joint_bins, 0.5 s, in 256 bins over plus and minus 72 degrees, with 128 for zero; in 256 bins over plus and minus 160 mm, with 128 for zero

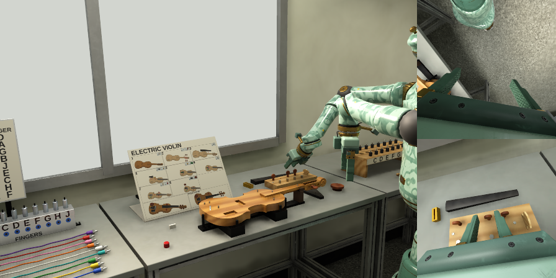R joints 94 44 -128 93 -164 83 101, 552 -397 95, 44 -54 -72, -76 -64 1, 34. L joints 101 55 -91 126 131 -111 106, 380 220 269, 0 0 -100, 0 100 0, 110. Torso joints 370. Base. Camera 576 1511 684, 19 -95 -23, -98 -19 -3

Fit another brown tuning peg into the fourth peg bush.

127 128 128 127 128 128 128 80 128 128 128 128 128 128 128 255 128 128 128 128
